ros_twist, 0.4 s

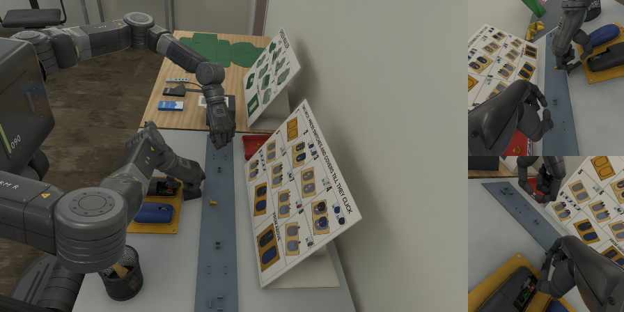R 443 46 830, -8 6 -99, 96 28 -6, 13, tips 17 27 106, 18 67 107, 6 44 74, -10 40 66, -21 39 59. L 526 186 877, 0 0 -100, -38 93 0, 0, tips 18 -36 106, 19 -58 108, 6 -44 74, -10 -40 66, -21 -40 59. Base. Camera 525 -576 1493, 6 76 -65, 100 -2 7

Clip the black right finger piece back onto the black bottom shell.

right_twist: {linear: {x: -0.001, y: 0.000, z: -0.031}, angular: {x: 0.02, y: -0.01, z: 0.03}}
right_gripper: {position: 0.013}
right_thumb: {thumb_x: 0.000, thumb_y: 0.000, thumb_z: 0.000}
right_index: {index_x: 0.000, index_y: 0.000, index_z: 0.000}
right_middle: {middle_x: 0.000, middle_y: 0.000, middle_z: 0.000}
right_ring: {ring_x: 0.000, ring_y: 0.000, ring_z: 0.000}
right_little: {little_x: 0.000, little_y: 0.000, little_z: 0.000}
left_twist: {linear: {x: 0.000, y: 0.000, z: 0.000}, angular: {x: 0.00, y: 0.00, z: 0.00}}
left_gripper: {position: 0.000}
left_thumb: {thumb_x: 0.000, thumb_y: 0.000, thumb_z: 0.000}
left_index: {index_x: 0.000, index_y: 0.000, index_z: 0.000}
left_middle: {middle_x: 0.000, middle_y: 0.000, middle_z: 0.000}
left_ring: {ring_x: 0.000, ring_y: 0.000, ring_z: 0.000}
left_little: {little_x: 0.000, little_y: 0.000, little_z: 0.000}
cmd_vel: {linear: {x: 0.000, y: 0.000}, angular: {z: 0.000}}
